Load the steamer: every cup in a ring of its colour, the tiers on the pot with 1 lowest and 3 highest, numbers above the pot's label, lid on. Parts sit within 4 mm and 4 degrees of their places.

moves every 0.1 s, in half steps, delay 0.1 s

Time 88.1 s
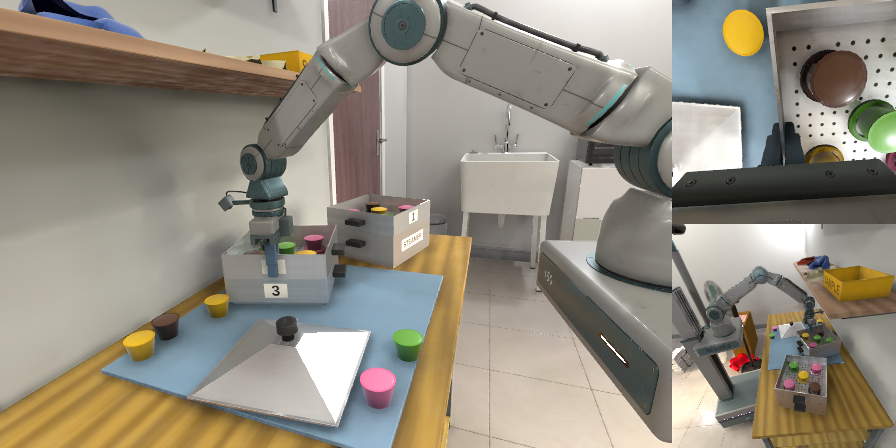C516 R464577430500600500512500599003e526470388

hold
R500498500
hold
R500494500
R503476499
R508452498
R532432496503494499500e529444479
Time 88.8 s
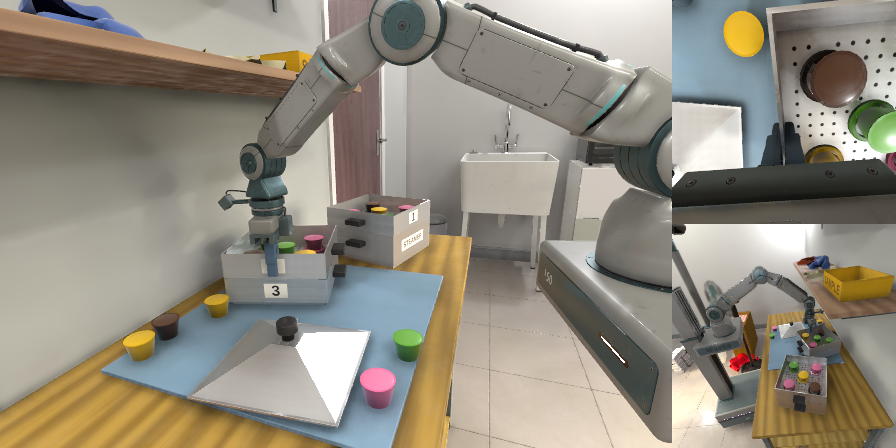C516 R464576429500600499512501599003e526470389

R559418492506488499500e545422470
R582420494506480499500
R596426505506476499500
R602436517504474501500
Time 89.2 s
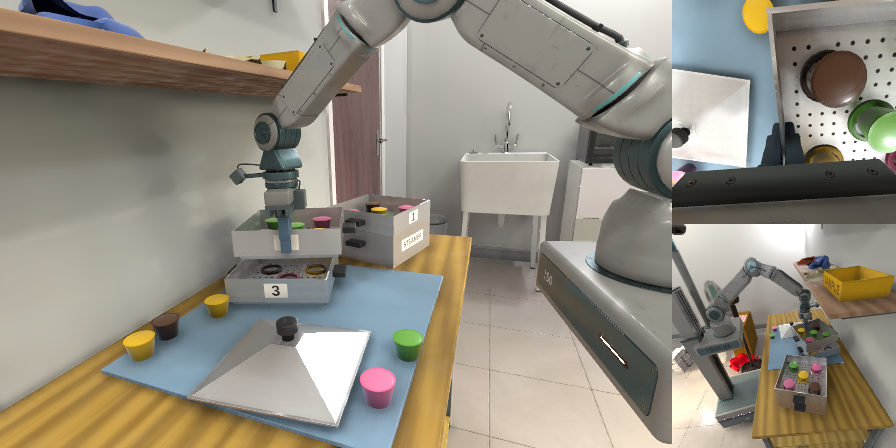C516 R474562428500600498504502600003e535456386

R604442528504472501500
R604450540506472499500
R602458553506474499500
R595466566504474501500
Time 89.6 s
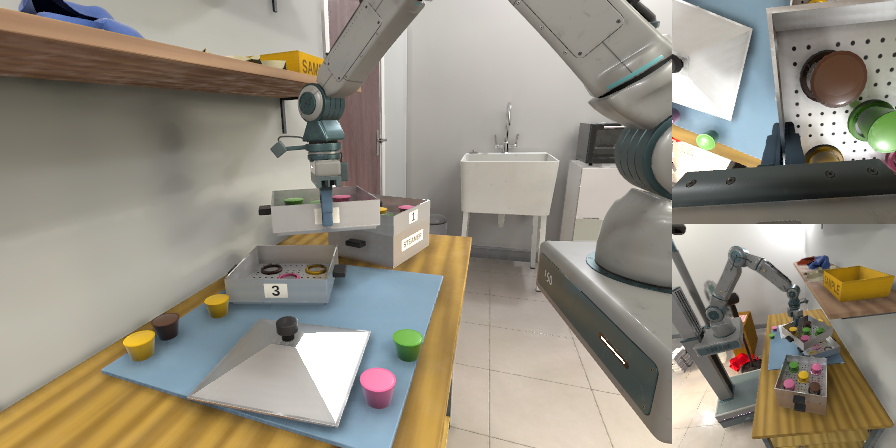C516 R496551432500600498483502599003e551441388

R591472575504474501500
R586480584504474501500
R581486587506474502500
R574492593509474501500
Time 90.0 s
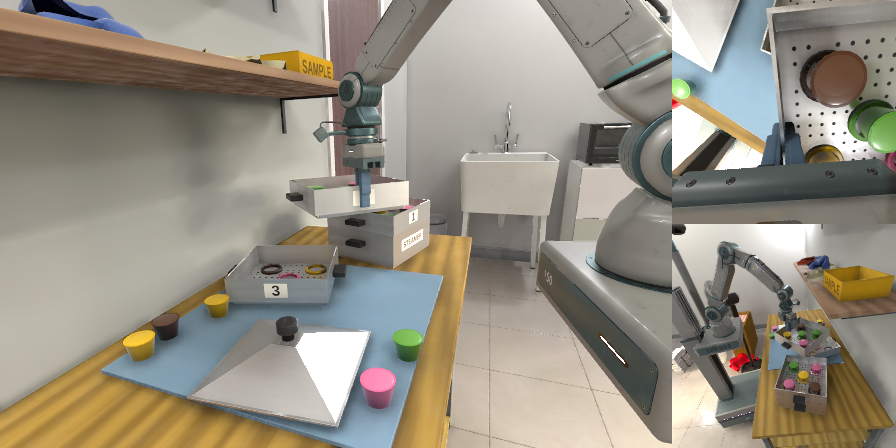C516 R515546447500600497464503593003e562436394

R572496596509474501500
R567502600506474502500
R565504603505474503500e513520555
R562506604507474505500
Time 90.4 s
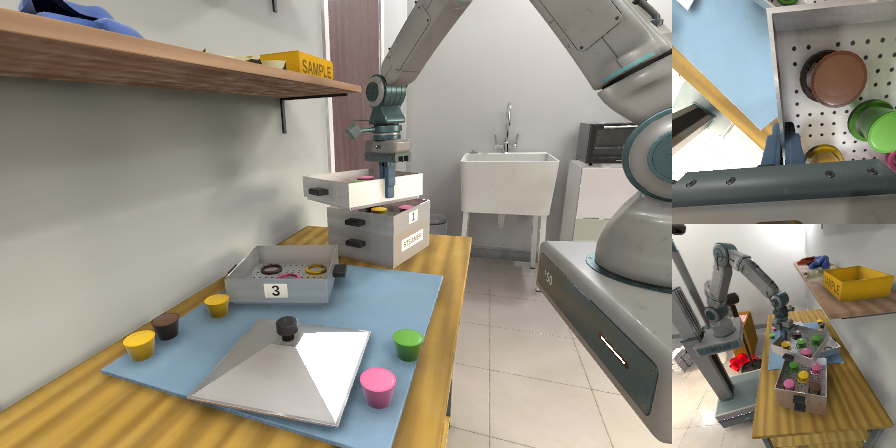C516 R530546466501600499446502584003e568437404

R559508601508474503500
R558510599506474502500
R556514595505476503500
R549514577504480505500
